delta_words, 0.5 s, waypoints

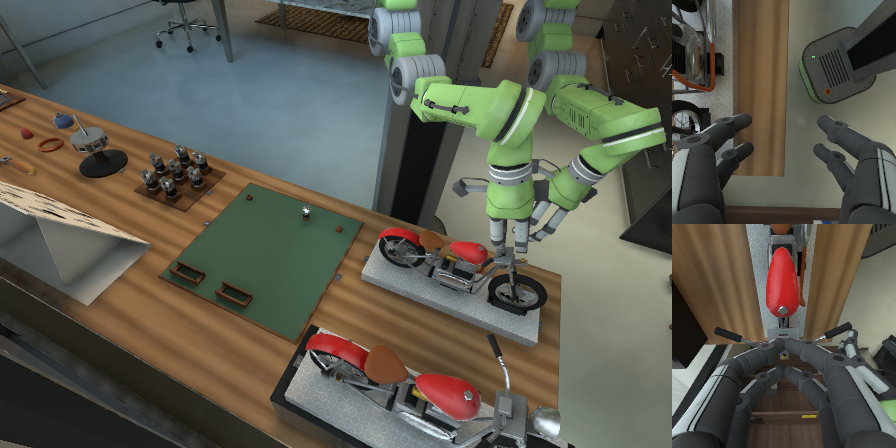R 331 479 385, 34 93 -16, 42 0 91, 0, tips 18 -5 147, 18 8 147, -18 7 147, -18 -6 147. L 443 557 515, -22 97 10, 42 0 91, 71, tips 19 44 146, 18 -43 147, -18 -43 147, -18 44 147. Base. Camera 689, 1 75 66, 100 -2 0

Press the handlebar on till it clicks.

R right 5 down 16 near 1 tipaway 0t500541465i500449448m500448446r500552445 L left 1 close 1t500500500i500500500m500500500r500500500 B500500500
